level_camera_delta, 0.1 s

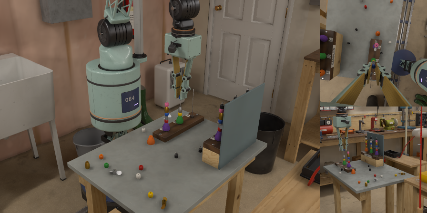R 87 517 1215, 0 100 1, -73 -1 69, 15. Camera 682, 0 43 90, 100 -1 0

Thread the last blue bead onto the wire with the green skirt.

R500522500500500500495
